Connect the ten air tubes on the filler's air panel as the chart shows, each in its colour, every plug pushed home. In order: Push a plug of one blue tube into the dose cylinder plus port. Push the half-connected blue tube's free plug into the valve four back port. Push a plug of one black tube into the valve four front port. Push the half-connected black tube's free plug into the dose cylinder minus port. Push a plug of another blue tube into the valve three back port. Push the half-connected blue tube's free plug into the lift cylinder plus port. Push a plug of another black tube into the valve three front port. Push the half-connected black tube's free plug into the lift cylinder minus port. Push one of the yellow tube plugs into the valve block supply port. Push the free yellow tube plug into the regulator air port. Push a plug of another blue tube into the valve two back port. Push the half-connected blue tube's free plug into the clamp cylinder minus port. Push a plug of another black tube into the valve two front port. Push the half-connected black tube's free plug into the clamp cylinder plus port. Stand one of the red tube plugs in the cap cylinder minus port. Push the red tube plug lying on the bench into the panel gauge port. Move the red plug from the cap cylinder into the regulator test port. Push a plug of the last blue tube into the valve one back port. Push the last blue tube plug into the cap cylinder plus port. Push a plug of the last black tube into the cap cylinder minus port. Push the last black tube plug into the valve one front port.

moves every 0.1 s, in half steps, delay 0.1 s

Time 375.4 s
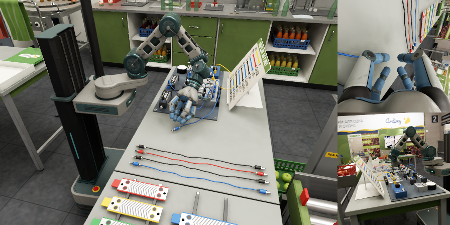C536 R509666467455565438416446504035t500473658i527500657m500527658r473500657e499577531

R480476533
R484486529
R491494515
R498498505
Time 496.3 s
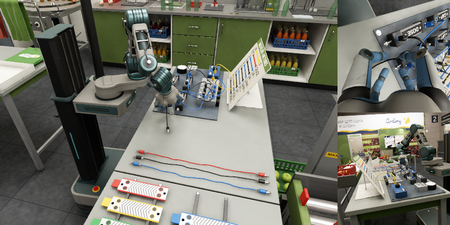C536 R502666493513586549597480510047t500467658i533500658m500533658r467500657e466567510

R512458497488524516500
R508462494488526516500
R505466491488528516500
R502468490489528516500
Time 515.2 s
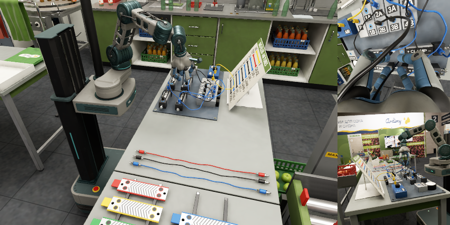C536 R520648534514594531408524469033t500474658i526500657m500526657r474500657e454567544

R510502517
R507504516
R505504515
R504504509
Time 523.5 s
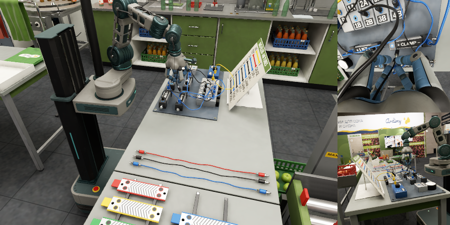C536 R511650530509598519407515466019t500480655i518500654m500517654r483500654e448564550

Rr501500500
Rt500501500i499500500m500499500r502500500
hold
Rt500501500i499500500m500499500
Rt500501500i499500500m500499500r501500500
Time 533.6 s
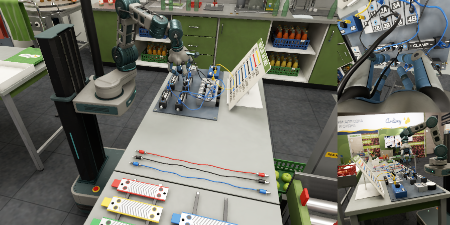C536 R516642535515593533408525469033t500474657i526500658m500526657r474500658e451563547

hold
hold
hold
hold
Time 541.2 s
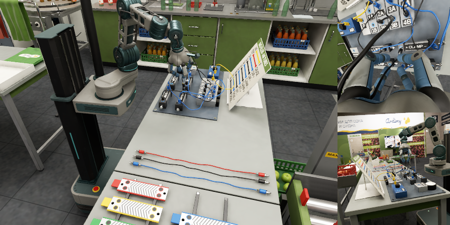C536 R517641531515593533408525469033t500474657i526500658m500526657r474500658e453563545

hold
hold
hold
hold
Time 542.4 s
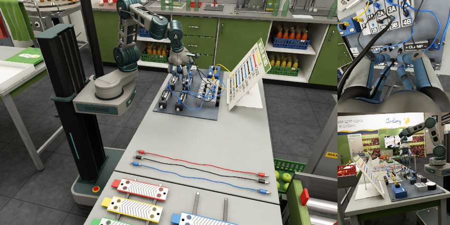C536 R517641531515593533408525469033t500474657i526500658m500526657r474500658e453563545

hold
hold
hold
R499502503
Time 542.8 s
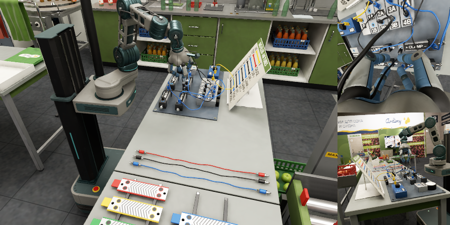C536 R517641531515593533408525469033t500474657i526500658m500526657r474500658e453563545

hold
R498502501
R498502501
R499502503
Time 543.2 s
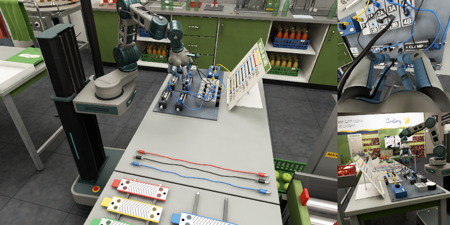C536 R516642531515593533408525469033t500474657i526500658m500526657r474500658e453563545

R499502503
R498502501
hold
hold
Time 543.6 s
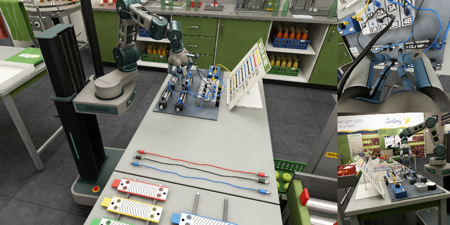C536 R516642531515593533408526469033t500474657i526500658m500526657r474500658e453563545

hold
hold
hold
hold
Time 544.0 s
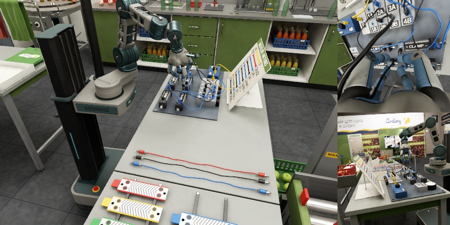C536 R516642531515593533408525469033t500474657i526500658m500526657r474500658e453563545

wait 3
R501500502
hold
R501502502
hold
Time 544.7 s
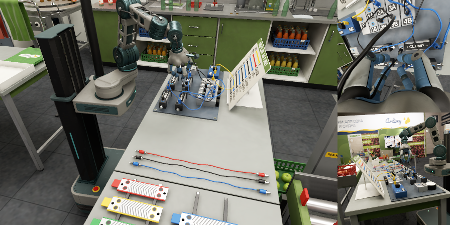C536 R516642532515593533408525469033t500474657i526500658m500526657r474500658e453563545

R500502500
R501502502
hold
R499502503
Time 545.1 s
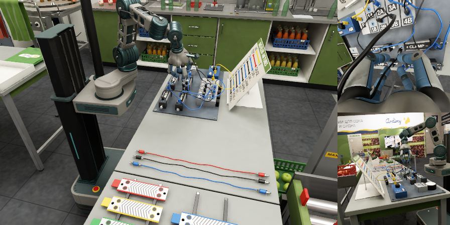C536 R516643532515593533408525469033t500474657i526500658m500526657r474500658e453563545

hold
R500500500
hold
hold
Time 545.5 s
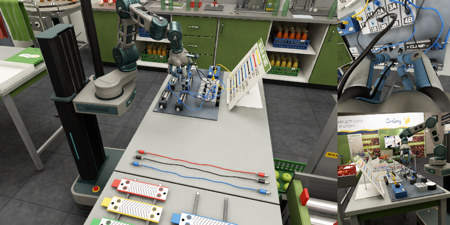C536 R516643532515593533408525469033t500474657i526500658m500526657r474500658e452563546

hold
hold
R500500500
hold
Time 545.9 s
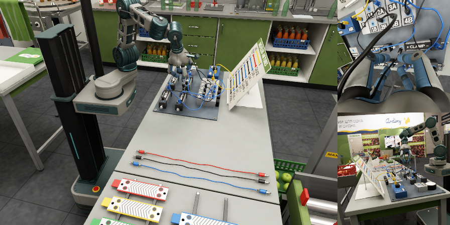C536 R516643532515593533408525469033t500474657i526500658m500526657r474500658e452563546

hold
hold
hold
hold
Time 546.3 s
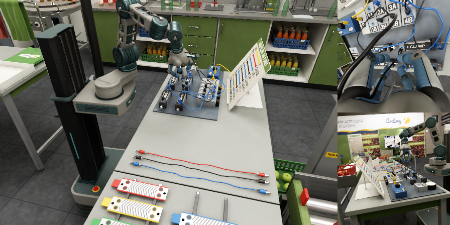C536 R516643532515593533408525469033t500474657i526500658m500526657r474500658e452563546

R500500500
hold
R500502500
R500504500
hold
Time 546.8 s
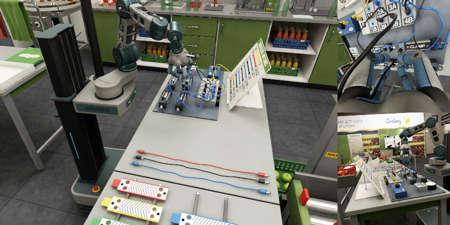C536 R516643532515593533408525469033t500474657i526500658m500526657r474500658e452563546

R498502501
R499502503
R501502502
R500502500
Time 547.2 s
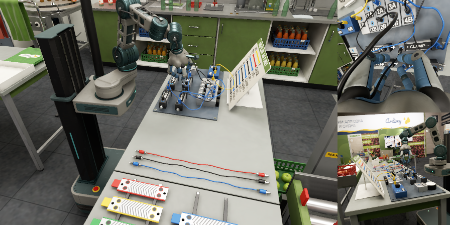C536 R516644533515593533408525469033t500474657i526500658m500526657r474500658e452563546

R500502500
hold
hold
hold
hold
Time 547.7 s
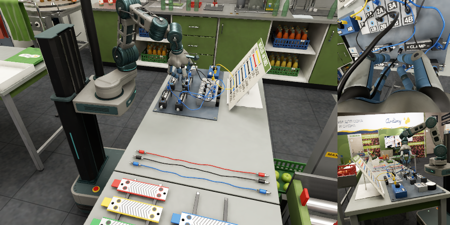C536 R516644533515593533408525469033t500474657i526500658m500526657r474500658e452563546

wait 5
R500502500
hold
R498504501
R498504501
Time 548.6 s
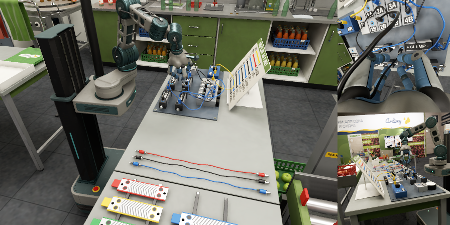C536 R516645533515593533408526469033t500474657i526500658m500526657r474500658e452563546

R500504500
R500504500
hold
R498502501e497506497
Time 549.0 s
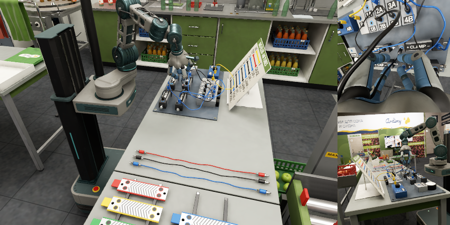C536 R516646533515593533408525469033t500474657i526500658m500526657r474500658e452564546

hold
R498502501
hold
hold
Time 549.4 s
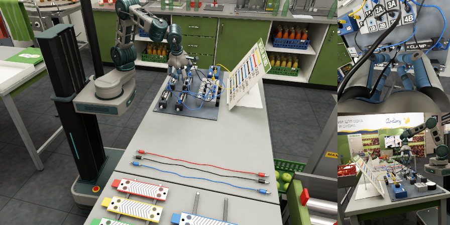C536 R516646533515593533408525469033t500474657i526500658m500526657r474500658e452564546

hold
hold
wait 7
R497500499
R496500500
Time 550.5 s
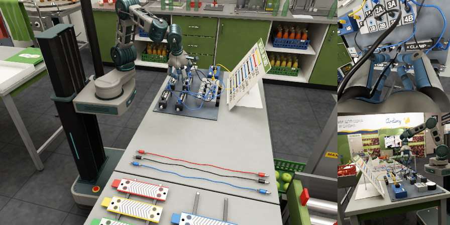C536 R516646533515593533408525469033t500474657i526500658m500526657r474500658e451564546

R496500500
R496500500
R496500500
R494498501
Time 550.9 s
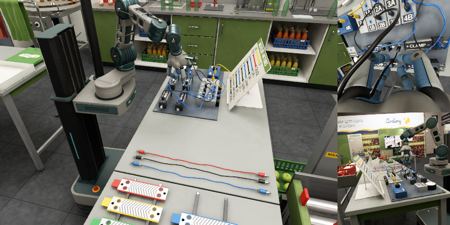C536 R515646533515593533408526469033t500474657i526500658m500526657r474500658e451564546

hold
R496500500
hold
R497500499
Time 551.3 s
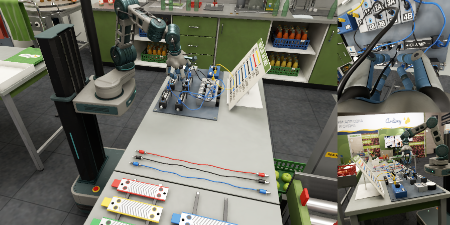C536 R514646533515593533408526469033t500474657i526500658m500526657r474500658e450564547

hold
hold
hold
R500500500
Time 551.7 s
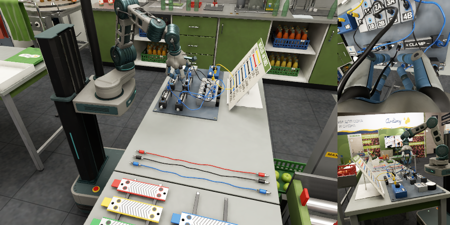C536 R514646533515593533408525469033t500474657i526500658m500526657r474500658e450564547

hold
hold
hold
hold
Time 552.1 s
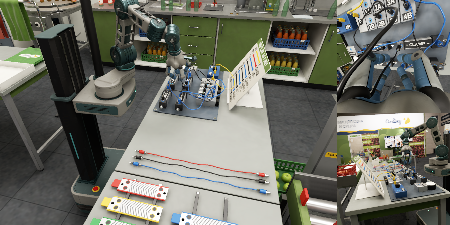C536 R514646533515593533408525469033t500474657i526500658m500526657r474500658e450564547

hold
hold
hold
hold
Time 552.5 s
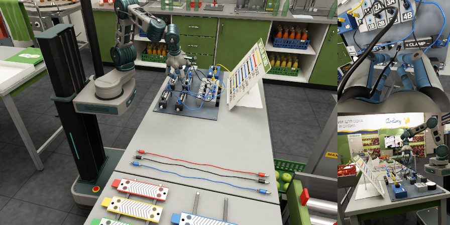C536 R514646533515593533408525469033t500474657i526500658m500526657r474500658e450564547

hold
hold
hold
hold
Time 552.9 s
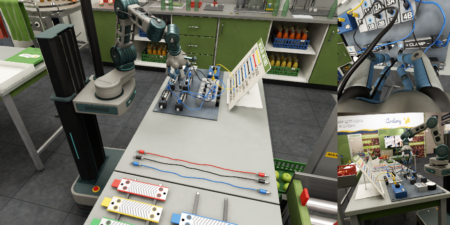C536 R514646533515593533408525469033t500474657i526500658m500526657r474500658e450564547

hold
hold
hold
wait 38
R500496500t500501501i498500500m500498501r502500500
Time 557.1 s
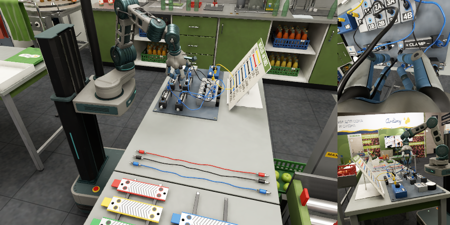C536 R514646533515593533408525469033t500474657i526500658m500526657r474500658e450564547

R502492499t500501500i496500499m500497499r505500499
R503488501t500505498i490500496m500491496r510500496
R503490501t500502499i498500499m500498499r502500499
R500494500t500504499i495500498m500494498r505500498
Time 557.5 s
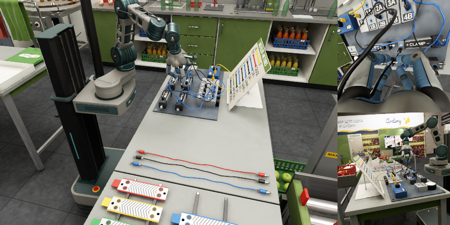C536 R514644533515593532408525469024t500477656i520500655m500521655r481500656e450564547

R500498500t500502501i501500502m500501502r498500502
Rt500501500i498500500m500499500r502500500
Rt500502501i500500502m500500502r501500502
Rt500503501i497500501m500498501r503500501
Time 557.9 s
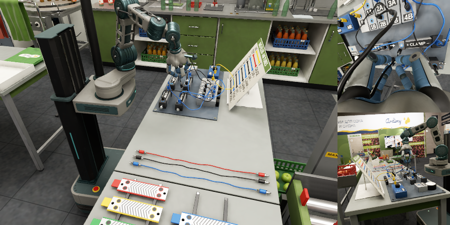C536 R514644533515593533408525469022t500479657i519500656m500520656r481500656e450564547

Rm500498501r503500501
Rt500504500i496500500m500496500r504500500
Rt500505500i495500500m500495500r505500500
Rt500505500i495500500r505500500
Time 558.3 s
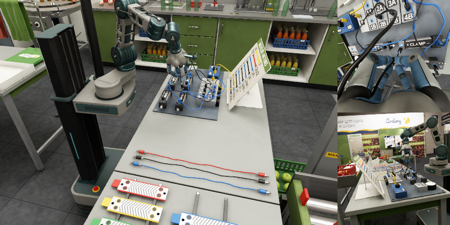C536 R514644533515593533408525469014t500484657i516500657m500517657r485500657e450564547

Rt500505500i495500500m500496500r505500500
Rt500505500i495500500m500495500r505500500
Rt500506500i494500500r505500500
Rt500507499i493500499m500495500r506500500
